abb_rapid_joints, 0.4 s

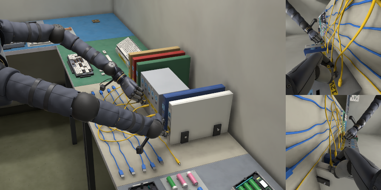R joints 80 37 -123 56 14 35 6, 704 -229 67, 76 17 -63, -22 98 0, 0, tips 20 38 124, 16 59 127, 6 45 63, -10 43 56, -22 42 51. L joints 75 24 -108 63 -21 11 39, 704 52 65, 76 -12 -64, 16 99 0, 0, tips 18 -38 123, 16 -60 127, 7 -45 63, -10 -43 56, -22 -42 51. Torso joints 783. Base. Camera 166 -1375 983, 31 81 -50, 94 -35 1
T_ROB_R: MoveAbsJ [80.4,37.0,-122.7,55.5,14.1,34.8,5.8], vmax, fine, tool0;
T_ROB_R: g_MoveTo 0.0;
T_ROB_R: Set_thumb [19.5,37.9,123.7];
T_ROB_R: Set_index [15.9,59.0,127.4];
T_ROB_R: Set_middle [6.4,45.4,63.1];
T_ROB_R: Set_ring [-9.9,43.4,55.8];
T_ROB_R: Set_little [-22.3,42.2,50.6];
T_ROB_L: MoveAbsJ [74.5,24.5,-107.8,63.1,-20.6,10.9,38.7], vmax, fine, tool0;
T_ROB_L: g_MoveTo 0.0;
T_ROB_L: Set_thumb [17.9,-37.7,123.2];
T_ROB_L: Set_index [15.7,-59.9,126.7];
T_ROB_L: Set_middle [6.8,-45.3,63.0];
T_ROB_L: Set_ring [-9.9,-43.4,56.1];
T_ROB_L: Set_little [-22.1,-42.1,51.2];
Set_torso [783.3];
Set_base [0.0,0.0,0.0];

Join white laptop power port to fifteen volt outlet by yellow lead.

T_ROB_R: MoveAbsJ [82.1,40.1,-122.7,61.6,13.7,31.7,5.4], vmax, fine, tool0;
T_ROB_R: g_MoveTo 16.1;
T_ROB_R: Set_thumb [16.2,26.4,123.8];
T_ROB_R: Set_index [14.3,73.6,125.8];
T_ROB_R: Set_middle [6.4,43.9,69.1];
T_ROB_R: Set_ring [-9.9,41.9,58.8];
T_ROB_R: Set_little [-21.3,39.7,54.6];
T_ROB_L: MoveAbsJ [76.8,26.2,-110.3,68.4,-20.3,7.4,40.3], vmax, fine, tool0;
T_ROB_L: g_MoveTo 10.7;
T_ROB_L: Set_thumb [16.2,-29.5,124.1];
T_ROB_L: Set_index [15.2,-67.0,125.7];
T_ROB_L: Set_middle [6.8,-43.8,66.0];
T_ROB_L: Set_ring [-9.9,-41.9,59.1];
T_ROB_L: Set_little [-21.6,-40.6,54.2];
Set_base [0.2,0.0,0.0];
